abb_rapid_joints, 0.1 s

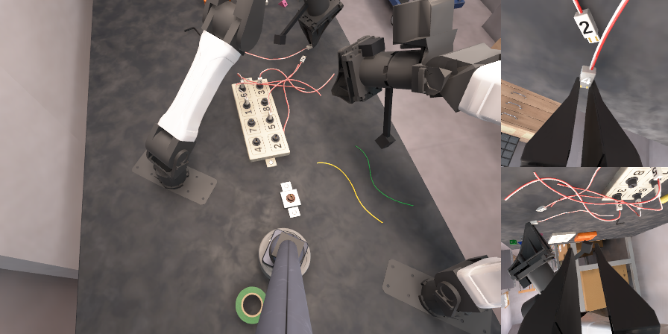R joints 46 0 112 18 80 -9, 339 27 144, 39 67 -63, -87 50 -1, 20. L joints 13 54 44 59 75 -17, 577 151 40, 29 -33 -90, 56 82 -12, 10. Camera -105 25 593, 40 19 -90, 43 -90 0
T_ROB_R: MoveAbsJ [46.4,0.2,111.8,17.9,79.7,-9.1], vmax, fine, tool0;
T_ROB_R: g_MoveTo 19.7;
T_ROB_L: MoveAbsJ [12.7,54.4,44.4,59.4,75.2,-17.2], vmax, fine, tool0;
T_ROB_L: g_MoveTo 9.7;

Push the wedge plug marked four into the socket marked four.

T_ROB_R: MoveAbsJ [47.0,3.7,107.7,19.2,82.6,-14.1], vmax, fine, tool0;
T_ROB_L: MoveAbsJ [11.4,51.1,48.6,62.1,69.0,-7.1], vmax, fine, tool0;
T_ROB_L: g_MoveTo 0.0;
